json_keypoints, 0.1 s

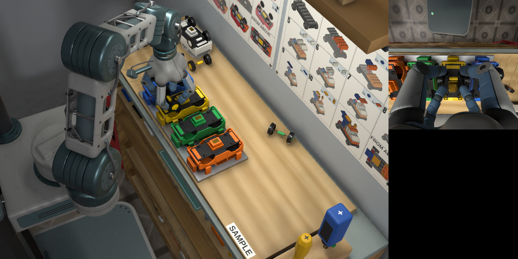R 382 73 122, 2 0 -100, 64 77 1, 49, tips 0 -33 157, 33 0 157, 0 35 157, -35 0 157. Base. Camera 51 -813 1135, 26 57 -78, 91 -42 0
{"arm": {"points": [379.3, 72.8, 242.1, 359.9, 46.2, 121.6, 404.4, 99.3, 122.6], "thumb": [0.0, -33.1, 157.5], "index": [33.1, 0.0, 157.3], "middle": [0.0, 35.2, 157.4], "ring": [-35.1, 0.0, 157.2]}, "base": [0.0, 0.0, 0.000]}

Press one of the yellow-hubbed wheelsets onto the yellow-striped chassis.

{"arm": {"points": [376.7, 71.9, 236.0, 361.8, 51.0, 115.6, 397.2, 92.6, 116.5], "thumb": [0.0, -29.1, 156.3], "index": [28.1, 0.0, 155.4], "middle": [-1.0, 28.2, 155.4], "ring": [-28.4, 0.0, 154.9]}, "base": [0.1, 0.0, 0.000]}
